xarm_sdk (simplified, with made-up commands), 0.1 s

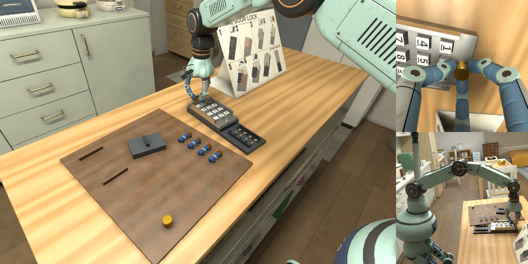R 626 -160 54, 0 0 -100, 91 -40 0, 17, tips 0 -16 147, 14 8 147, -14 9 146. Base. Camera 144 362 467, 52 -57 -63, -71 -70 4
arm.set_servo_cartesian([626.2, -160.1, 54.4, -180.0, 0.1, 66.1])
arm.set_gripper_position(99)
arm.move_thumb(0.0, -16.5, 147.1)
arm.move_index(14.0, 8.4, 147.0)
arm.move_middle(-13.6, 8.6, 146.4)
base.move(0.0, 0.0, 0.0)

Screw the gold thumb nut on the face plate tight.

arm.set_servo_cartesian([625.6, -160.0, 53.9, -180.0, 0.1, 39.2])
arm.set_gripper_position(13)
arm.move_thumb(0.0, -6.9, 143.1)
arm.move_index(3.0, 0.1, 141.0)
arm.move_middle(-3.8, 1.1, 140.7)
base.move(0.0, 0.1, 0.0)
